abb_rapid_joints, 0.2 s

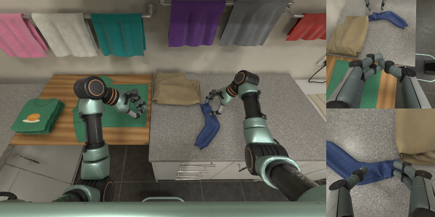R joints 31 13 70 34 -97 -7, 594 -258 231, 9 37 -92, 99 7 12, 58, tips 0 -38 145, 12 36 146, -12 37 146. L joints 13 -5 118 31 -112 20, 486 87 363, 23 -56 -80, -97 -11 -20, 0, tips 0 3 140, 12 -3 146, -12 3 142. Torso joints 881. Base. Head 0 54. Camera 128 -1 872, 58 0 -81, 0 -100 0
T_ROB_R: MoveAbsJ [30.9,13.5,69.6,34.2,-96.6,-6.6], vmax, fine, tool0;
T_ROB_R: g_MoveTo 57.9;
T_ROB_R: Set_thumb [0.0,-38.4,145.5];
T_ROB_R: Set_index [11.5,36.3,146.2];
T_ROB_R: Set_middle [-11.5,36.9,146.3];
T_ROB_L: MoveAbsJ [13.0,-5.5,118.1,31.0,-111.8,20.1], vmax, fine, tool0;
T_ROB_L: g_MoveTo 0.0;
T_ROB_L: Set_thumb [0.0,2.7,140.4];
T_ROB_L: Set_index [11.5,-3.4,146.2];
T_ROB_L: Set_middle [-11.5,3.0,142.3];
Set_torso [880.9];
Set_base [0.0,0.0,0.0];
Set_head [-0.1,54.4];

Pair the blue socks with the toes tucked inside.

T_ROB_R: MoveAbsJ [26.7,12.0,78.6,29.9,-101.3,4.8], vmax, fine, tool0;
T_ROB_R: g_MoveTo 58.4;
T_ROB_R: Set_thumb [0.0,-38.9,144.9];
T_ROB_R: Set_index [11.5,36.7,146.3];
T_ROB_R: Set_middle [-11.5,37.3,146.3];
T_ROB_L: MoveAbsJ [13.0,-5.5,118.3,31.0,-111.8,20.1], vmax, fine, tool0;
T_ROB_L: Set_thumb [0.0,7.8,142.4];
T_ROB_L: Set_index [11.5,-1.4,145.3];
T_ROB_L: Set_middle [-11.5,-8.0,146.7];
Set_base [0.2,0.1,0.0];
